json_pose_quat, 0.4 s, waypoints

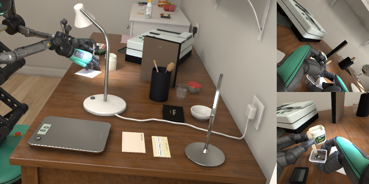R 509 46 19, 21 68 -70, 96 -28 2, 32, tips 15 21 124, 24 67 125, 7 68 125, -10 43 56, -22 42 51. L 514 70 91, 55 -83 -11, -83 -55 -3, 0, tips 14 -42 124, 23 -53 125, 5 -54 125, -11 -43 56, -22 -42 51. Base. Camera 737 -1382 529, 1 91 -41, 100 3 9
{"right": {"position": [0.509, 0.046, 0.019], "rotation": [0.223, -0.735, -0.559, -0.313], "gripper": 0.032, "thumb": [0.015, 0.021, 0.124], "index": [0.024, 0.067, 0.125], "middle": [0.007, 0.068, 0.125], "ring": [-0.010, 0.043, 0.056], "little": [-0.022, 0.042, 0.051]}, "left": {"position": [0.514, 0.070, 0.091], "rotation": [0.306, 0.653, -0.361, 0.591], "gripper": 0.000, "thumb": [0.014, -0.042, 0.124], "index": [0.023, -0.053, 0.125], "middle": [0.005, -0.054, 0.125], "ring": [-0.011, -0.043, 0.056], "little": [-0.022, -0.042, 0.051]}, "base": [0.000, 0.000, 0.000]}

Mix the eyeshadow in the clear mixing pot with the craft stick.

{"right": {"position": [0.509, 0.047, 0.019], "gripper": 0.017, "thumb": [0.016, 0.042, 0.119], "index": [0.023, 0.058, 0.123], "middle": [0.006, 0.059, 0.121], "ring": [-0.010, 0.042, 0.056], "little": [-0.021, 0.042, 0.051]}, "left": {"position": [0.511, 0.064, 0.094], "rotation": [0.312, 0.650, -0.356, 0.595], "thumb": [0.015, -0.057, 0.118], "index": [0.022, -0.046, 0.122], "middle": [0.006, -0.046, 0.121]}}
